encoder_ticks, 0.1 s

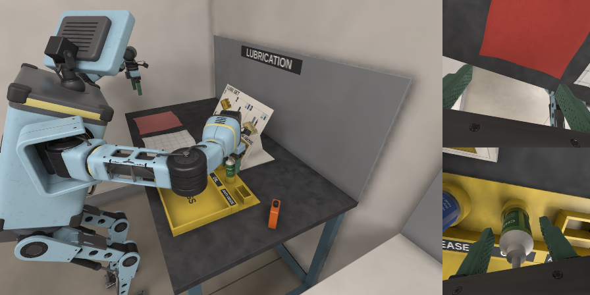R joints 117 49 -88 91 -92 90 -155, 562 -305 78, 1 0 -100, 28 -96 0, 60. L joints 107 79 -53 104 94 -115 26, 422 481 212, -1 0 -100, 0 -100 0, 110. Torso joints 380. Base. Camera 148 -901 629, 45 72 -53, 84 -54 -1
3379,2610,1049,3078,1005,3073,285,60,3260,2943,1447,3233,3118,737,2339,110,380,0,0,2048

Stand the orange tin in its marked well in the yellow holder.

3379,2609,1049,3078,1006,3074,284,60,3261,2943,1447,3233,3118,737,2339,110,380,0,0,2048
